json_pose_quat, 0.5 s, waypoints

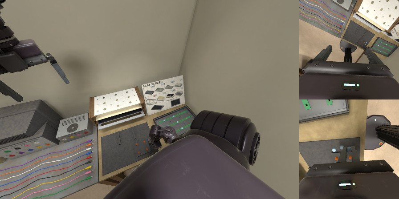R 272 -250 54, 0 0 -100, -93 38 0, 14. L 511 24 604, 0 0 -100, 0 -100 0, 110. Base. Head -43 47. Camera 112 -56 806, 50 -46 -73, -68 -73 0
{"right": {"position": [0.272, -0.250, 0.054], "rotation": [0.002, -0.559, 0.829, -0.001], "gripper": 0.014}, "left": {"position": [0.511, 0.024, 0.604], "rotation": [0.001, -1.000, 0.000, 0.001], "gripper": 0.110}, "base": [0.000, 0.000, 0.000], "head": [-0.748, 0.821]}

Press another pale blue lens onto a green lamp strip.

{"right": {"position": [0.290, -0.436, 0.062], "rotation": [0.001, -0.559, 0.829, 0.000], "gripper": 0.000}, "left": {"position": [0.512, 0.024, 0.604]}, "head": [-0.746, 0.821]}
